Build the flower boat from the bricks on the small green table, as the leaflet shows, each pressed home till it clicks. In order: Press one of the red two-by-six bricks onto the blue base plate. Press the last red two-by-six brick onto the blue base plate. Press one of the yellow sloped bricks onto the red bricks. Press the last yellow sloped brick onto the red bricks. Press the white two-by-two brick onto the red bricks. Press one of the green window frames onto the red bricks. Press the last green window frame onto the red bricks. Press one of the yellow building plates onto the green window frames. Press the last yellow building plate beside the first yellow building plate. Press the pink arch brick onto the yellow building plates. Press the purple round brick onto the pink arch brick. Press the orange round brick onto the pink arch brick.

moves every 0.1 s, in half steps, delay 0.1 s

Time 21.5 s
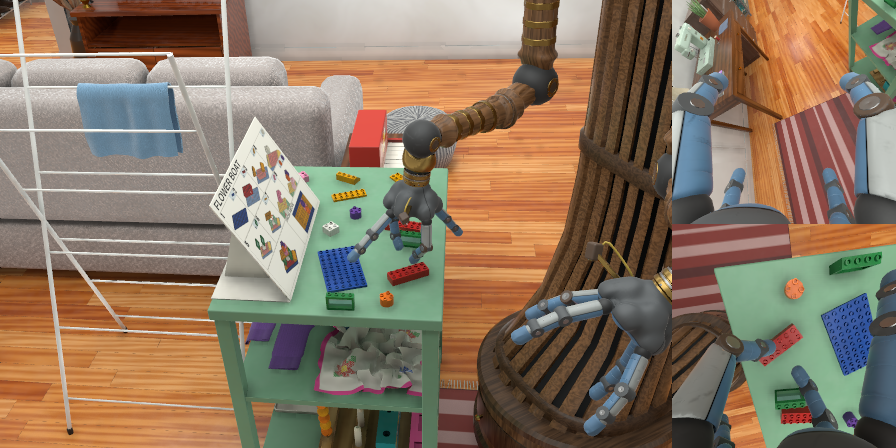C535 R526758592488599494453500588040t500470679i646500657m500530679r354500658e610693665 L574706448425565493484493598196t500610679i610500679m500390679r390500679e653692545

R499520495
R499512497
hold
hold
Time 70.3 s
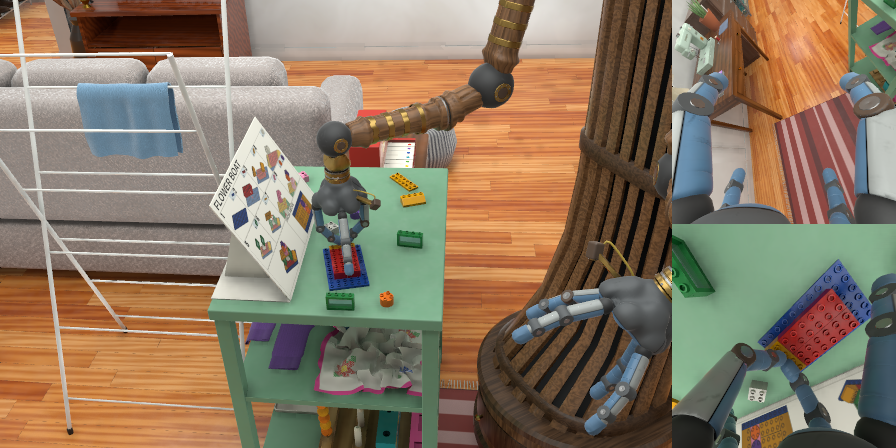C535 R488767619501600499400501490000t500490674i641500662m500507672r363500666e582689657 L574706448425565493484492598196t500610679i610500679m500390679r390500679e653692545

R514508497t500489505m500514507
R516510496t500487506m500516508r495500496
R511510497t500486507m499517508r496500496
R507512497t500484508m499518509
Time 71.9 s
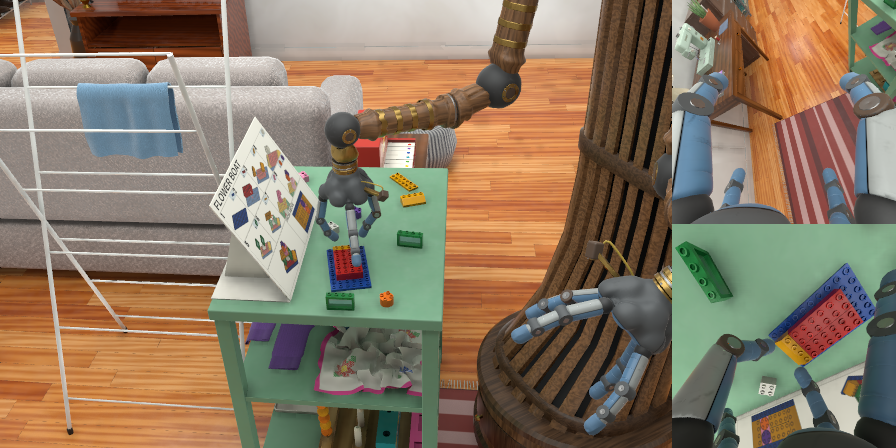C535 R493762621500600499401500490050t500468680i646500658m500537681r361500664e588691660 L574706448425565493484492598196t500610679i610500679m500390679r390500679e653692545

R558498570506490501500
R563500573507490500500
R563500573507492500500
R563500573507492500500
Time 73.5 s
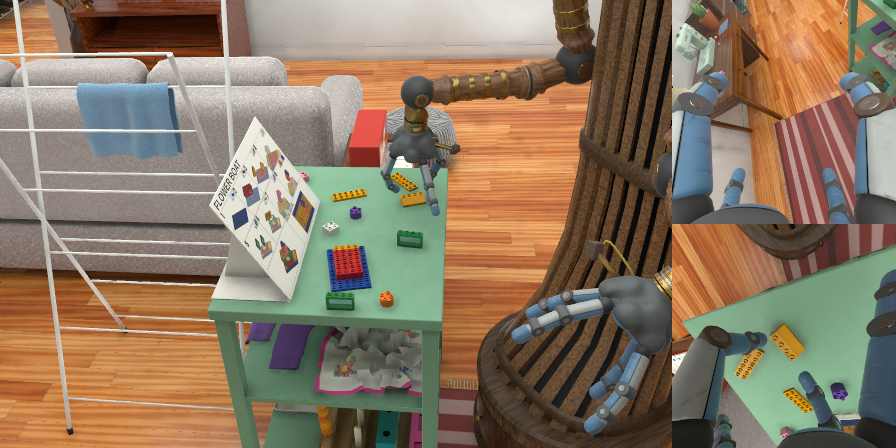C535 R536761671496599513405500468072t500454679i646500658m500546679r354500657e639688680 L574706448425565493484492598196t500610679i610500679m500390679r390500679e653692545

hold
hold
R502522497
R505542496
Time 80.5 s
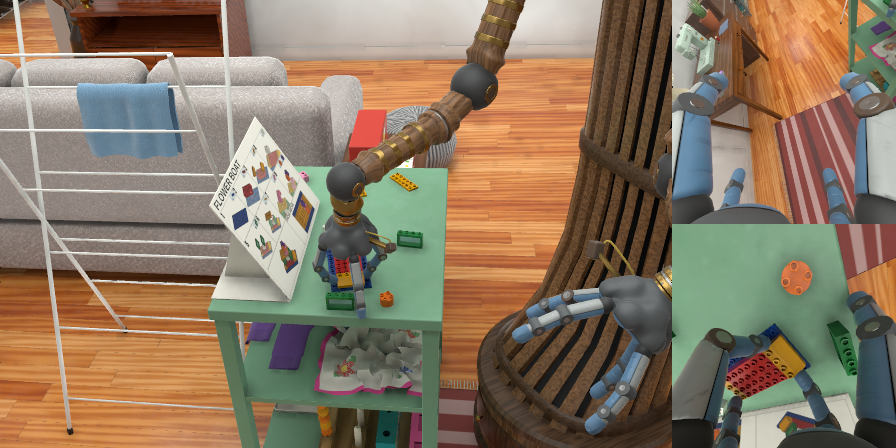C535 R492769586497599513402500480057t500460678i618500676m499537677r383500676e569682641 L574706448425565493484493598196t500610679i610500679m500390679r390500679e654692545

R498530499m501466483
R498536499
R498538499
R498538499
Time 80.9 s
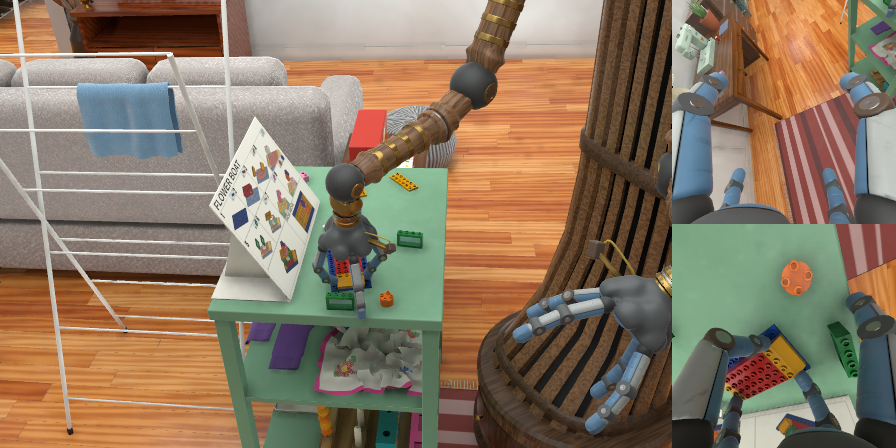C535 R492769586498599513402501480057t500460677i617500676m499537677r383500677e568682641 L574706448424565493484493598196t500610679i610500679m500390679r390500679e653691545

hold
hold
R501522498t500513495m501482493
R501510498t500501500i500500501m500499500r500501500
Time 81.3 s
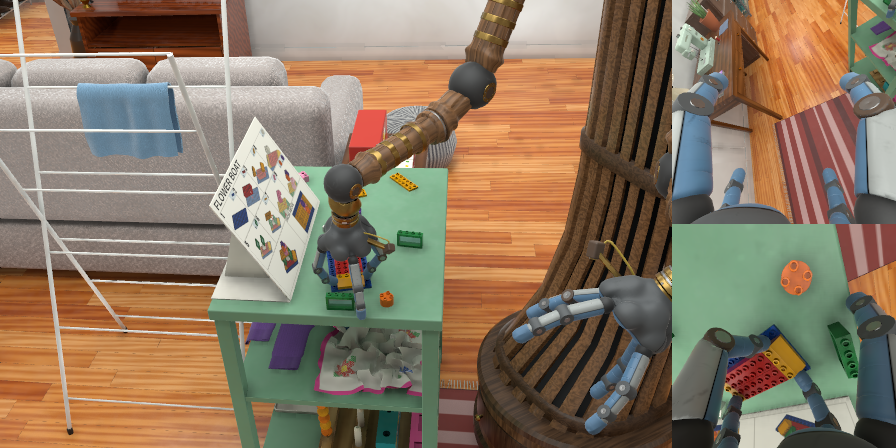C535 R492770586499599513402502480057t500460677i617500676m499537677r383500676e567681640 L574706448424565493484493598196t500610679i610500679m500390679r390500679e653691545

R501506498t500499500i501500500m500501500r500501500
Rt500499500i500501500m500501500r500499500
Rt500499500i501500499m500502500r500499500
Rt500498500i500500499m500502500
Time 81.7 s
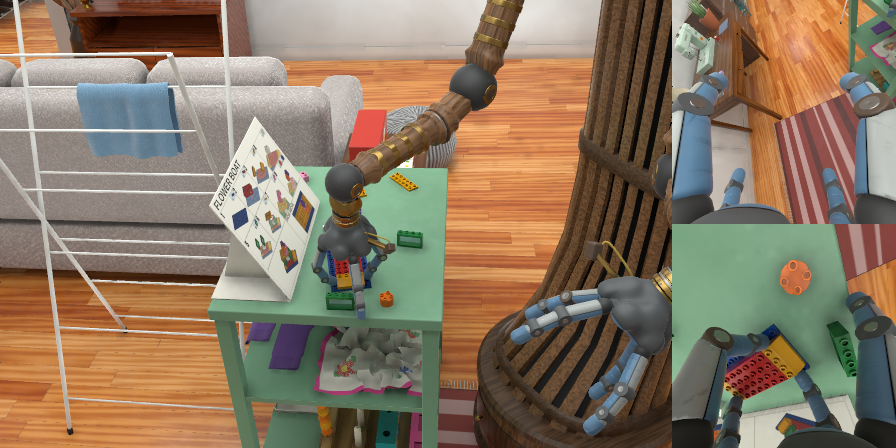C535 R491769586498599513402501480061t500458678i617500676m499539677r383500676e569683641 L574706448425565493484493598196t500610679i610500679m500390679r390500679e653692545

Rm500502500
hold
Ri499500500
R498504499t500501500i499500501
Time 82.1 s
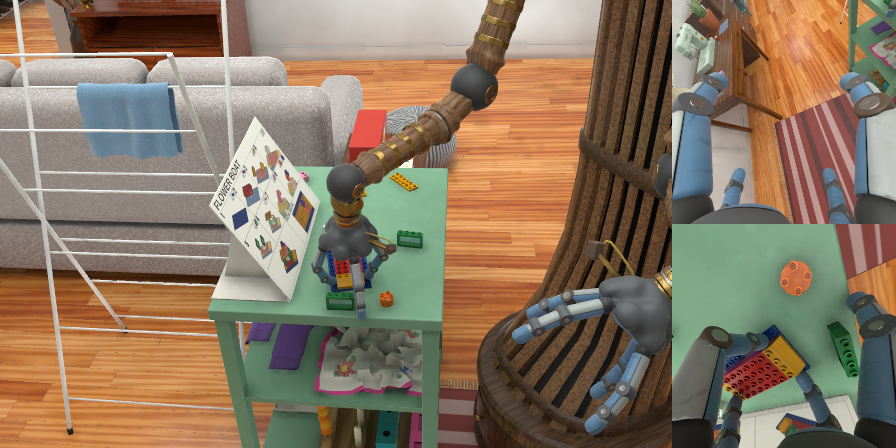C535 R492769586497599513402500480065t500456678i617500675m499540677r383500676e569683642 L574706448425565493484492598196t500610679i610500679m500390679r390500679e654692545

R498486499
R499468497
R498474499494506499500i508500496m500503500r492500496
R500492504485512498500t500498501i516500492m501504501r483500490
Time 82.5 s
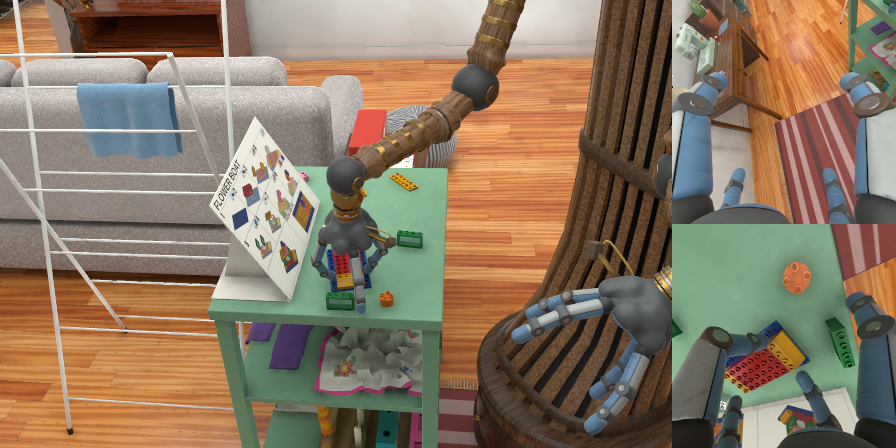C535 R492764586497599512402500481064t500457678i617500676m499541677r382500676e570683642 L574706448425565493484492598196t500610679i610500679m500390679r390500679e654692546

R500500507483516497500t500497501i517500490m501504501r483500490
R501500505483514497500i516500489m501503501r484500489
R500502500489508498500i514500489r487500490
Rt500499500i510500493r490500492
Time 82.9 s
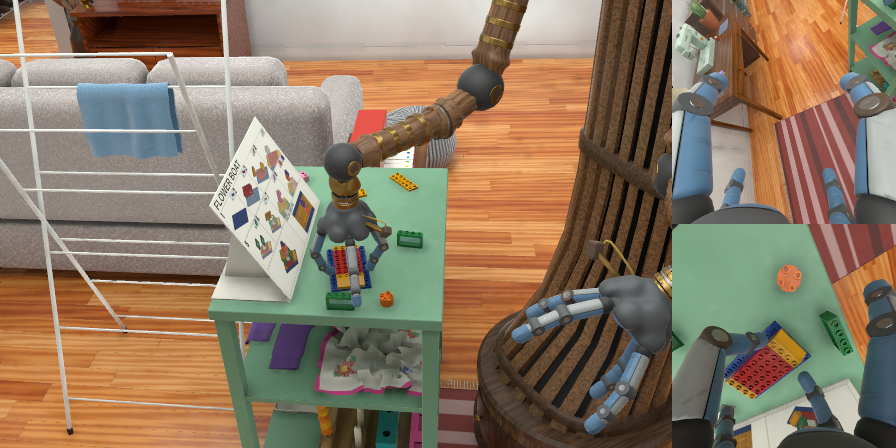C535 R492763588500600500400500491071t500455679i636500665m500545678r363500665e574685647 L574706448425565493484492598196t500610679i610500679m500390679r390500679e654692546

R498504496i507500495r493500494
Rt500502500i504500497m500498500
Rt500508500m500493500
Rt500512500i501500499m500489500
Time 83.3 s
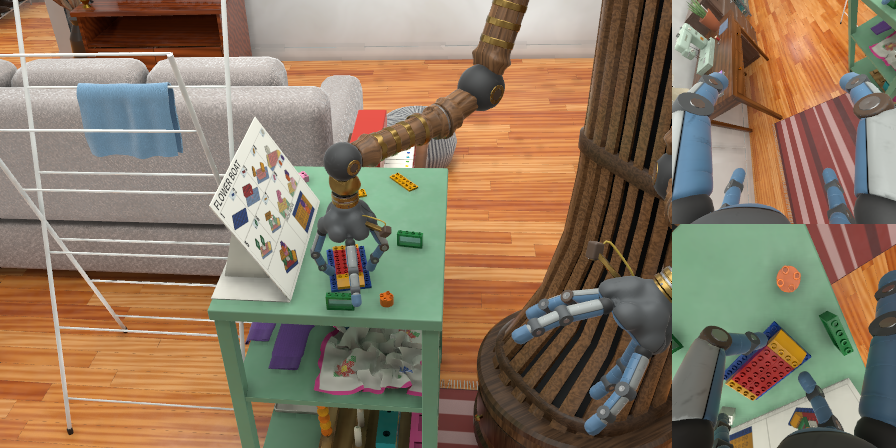C535 R492763587500600499400500492070t500455679i645500658m500545678r355500658e574686647 L574706448425565493484492598196t500610679i610500679m500390679r390500679e653692545

Rt500512500m500489500
Rt500512500m500489500
Rt500512500m500489500
Rt500512500m500489500
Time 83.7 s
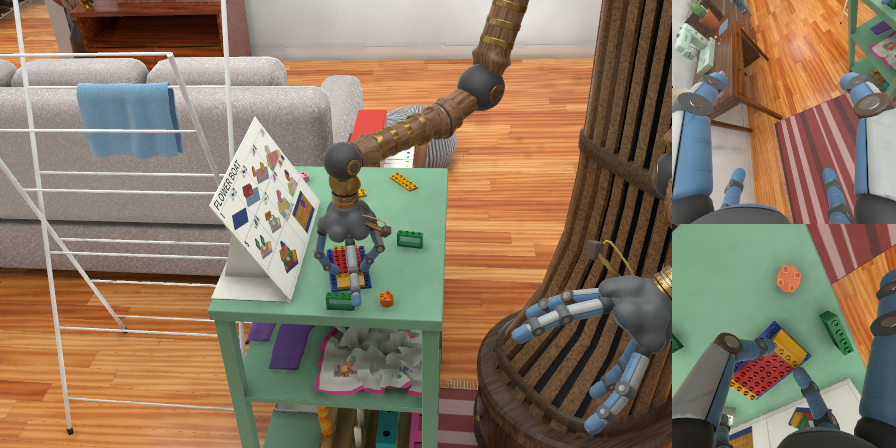C535 R492763587500600499400500492042t500470679i646500658m500532679r354500658e574686647 L574706448425565493484493598196t500610679i610500679m500390679r390500679e654692546

Rt500512500m500488500
Rt500505500m500489500
Rt500504500m500495500
Rm500499499
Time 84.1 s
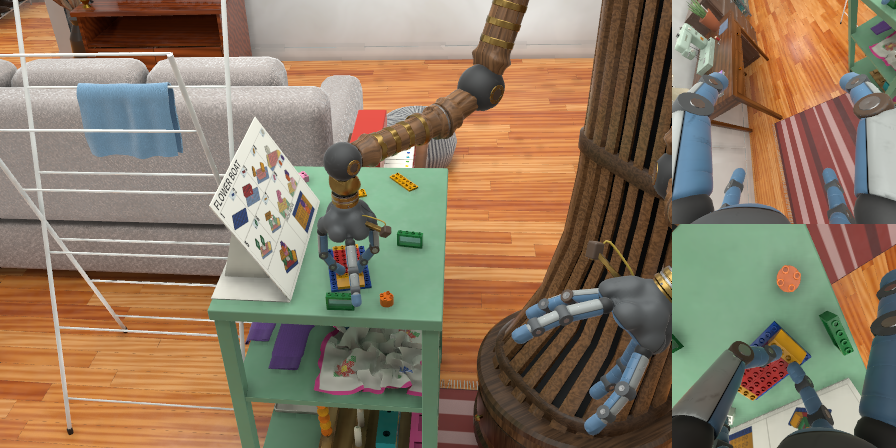C535 R492763587500600499400500492018t500482679i646500658m500519679r354500658e574686647 L574706448425565493484492598196t500610679i610500679m500390679r390500679e654692545

Rt500505498i498500502m500495497r502500502
Rt500501500i500500499m500497500r499500500
R499514497t500502499i499500501m500497499r500500501
R499522497t500504498i496500503m500494497r505500504
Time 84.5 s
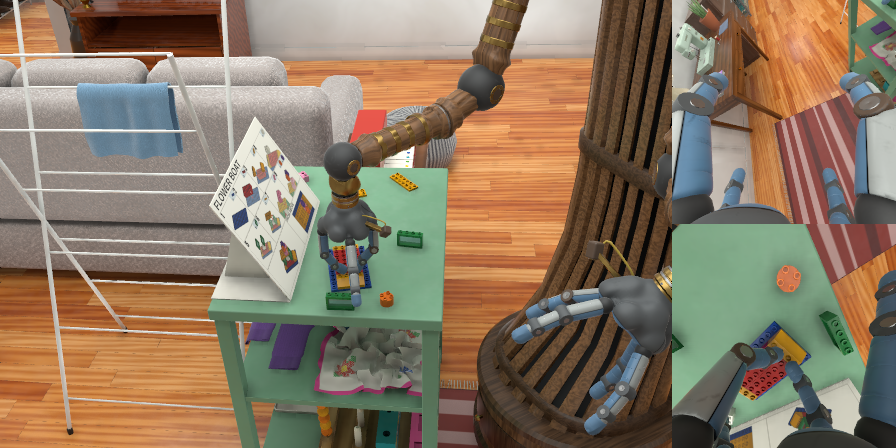C535 R492764587500600499400500492011t500485678i645500659m500516678r354500658e574686647 L574706448425565493484492598196t500610679i610500679m500390679r390500679e654692545

R498522496t500499501i501500499m500500501r500501500
R499520497t500498501r498500498
R501524498t500499501i502500498m500504503r495500495
R501530498t500502499i496500503m500499500r499500499
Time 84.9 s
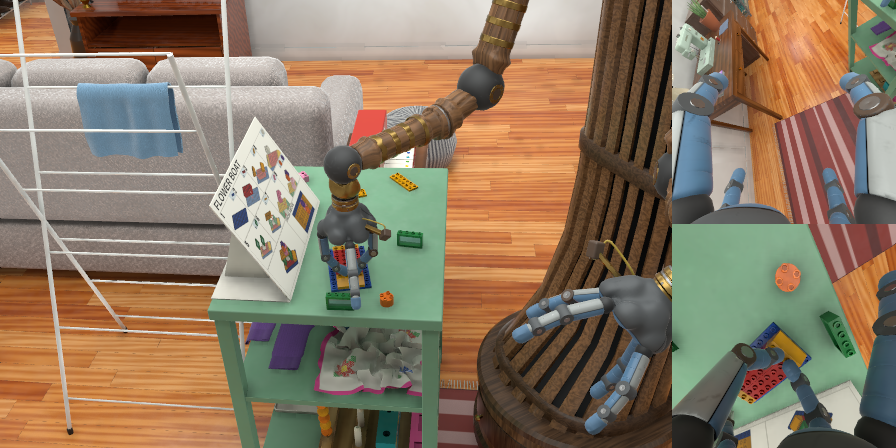C535 R492765587499600499400499492004t500487677i645500658m500510675r357500661e574685647 L574706448425565493484493598196t500610679i610500679m500390679r390500679e653691545

R501536498t500503498i492500506m500499499r505500504
R501540498t500503499i492500506r506500505
Ri492500506r507500505
Rt500500501i492500505m500499500r505500503
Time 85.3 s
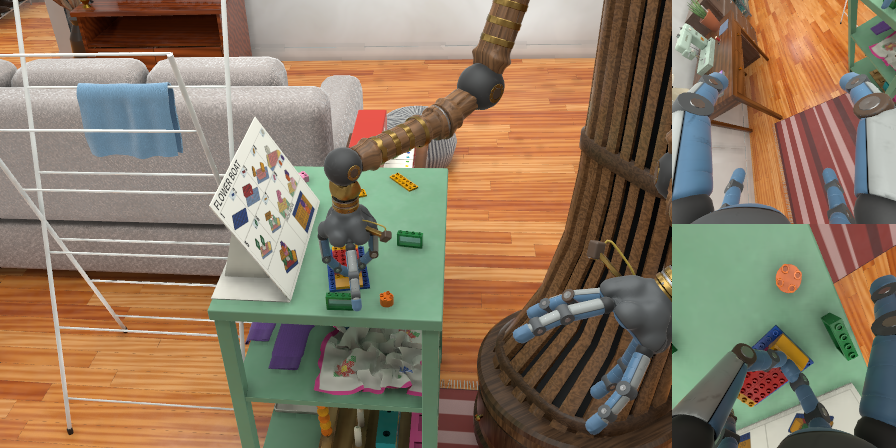C535 R492766587500600499400500491000t500492673i638500664m500508673r365500667e573685646 L574706448424565493484493598196t500610679i610500679m500390679r390500679e653691545

Ri492500505r504500503
Ri492500505r507500504
Ri494500504r507500504
Ri494500504r504500502
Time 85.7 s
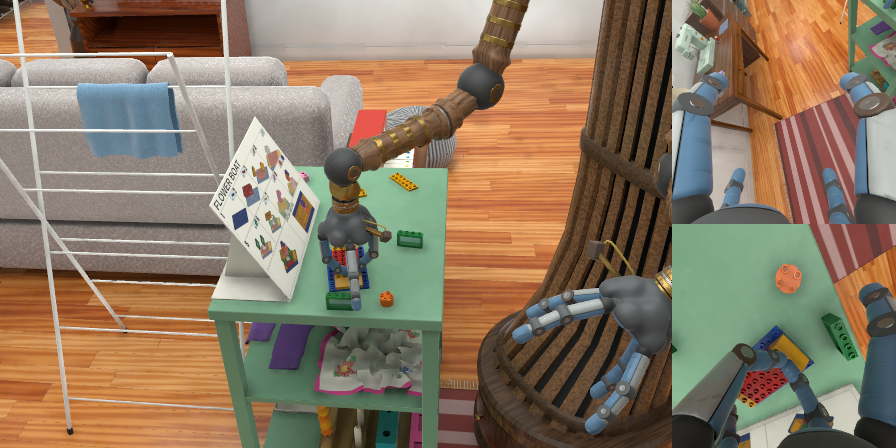C535 R492766587500600499400500491000t500492673i629500669m500507673r372500671e573685646 L574706448425565493484492598196t500610679i610500679m500390679r390500679e653692545

Ri494500504r505500503
R498536499i494500504r506500503
R498540499i493500504
R500542500t500501502i493500504
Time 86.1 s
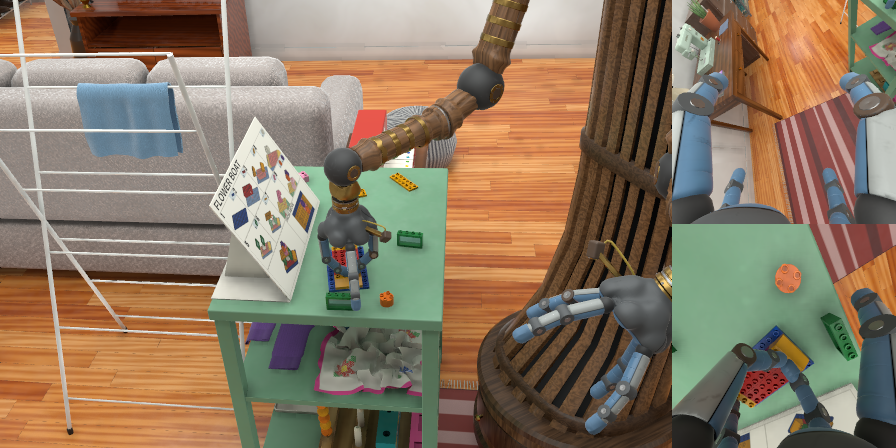C535 R492767587500600499400500491000t500492673i622500674m500507673r377500674e573685646 L574706448424565493484493598196t500610679i610500679m500390679r390500679e653692545

hold
Rr505500502
hold
hold
R498524499t500499502i503500498m500499501r502500501
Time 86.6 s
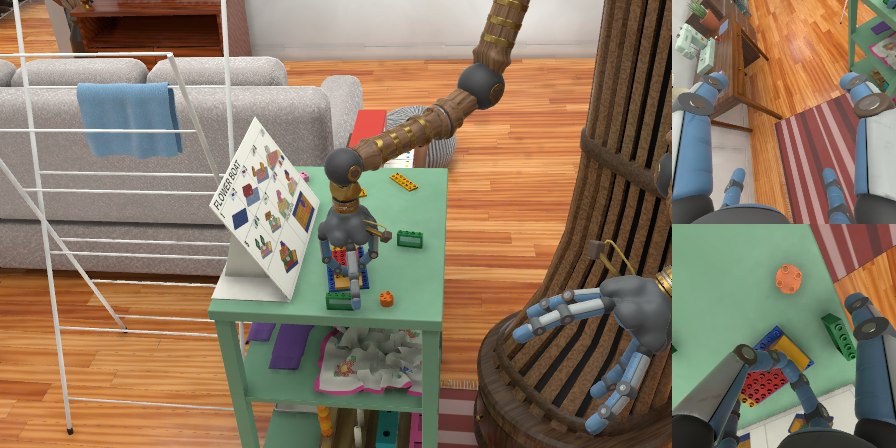C535 R492766587500600499400500491000t500493673i616500677m500508673r378500674e573685646 L574706448424565493484493598196t500610679i610500679m500390679r390500679e653691545

R498506499t500494504i514500492m500504503r492500496
R498496499t500489505i520500489m500509505r490499494
R500486500t500488504i522500486m500511505r477500484
R503470499t500490503i517500488m500511504r484500489
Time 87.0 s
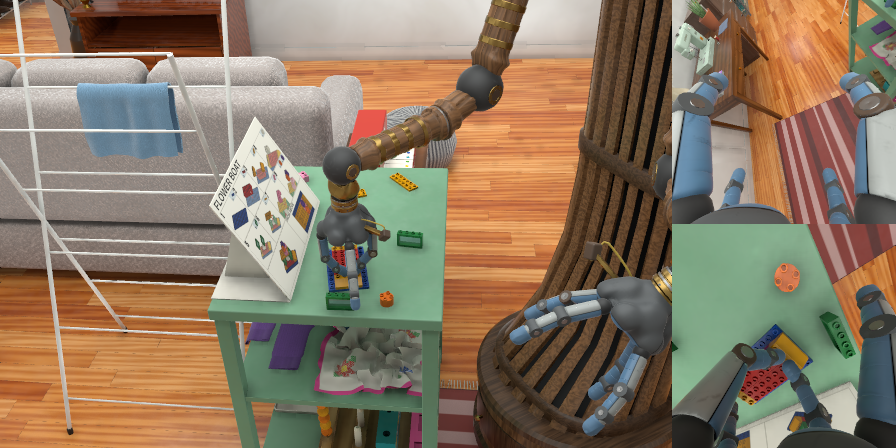C535 R492765587500600499400500491006t500487677i632500669m500512676r371500670e574686647 L573706447425565493484492598196t500610679i610500679m500390679r390500679e653692545

R503460499i507500494r487500490
R499458497t500499501i505500496m500502501r495500495
R498464496t500501500i505500495
R498482496
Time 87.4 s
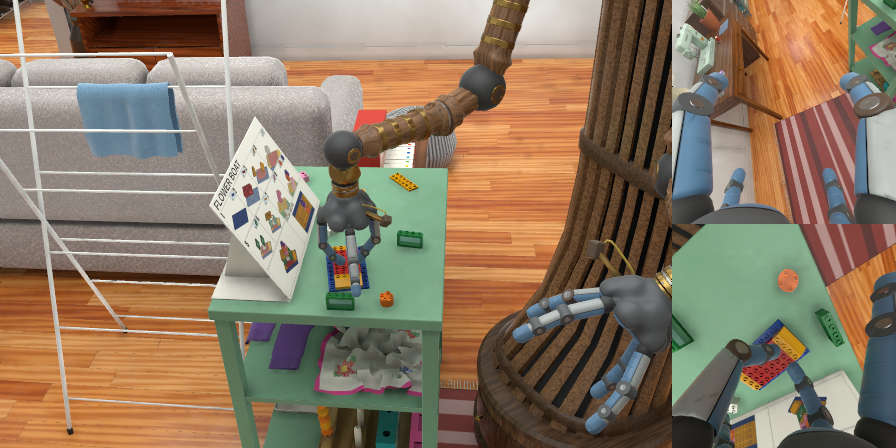C535 R493755587499600499400499491021t500479679i643500660m500520679r356500659e575686648 L574706448425565493484493598196t500610679i610500679m500390679r390500679e654692546

R498498496i502500498
Rr499500500
Ri503500497
Rt500499500i504500496
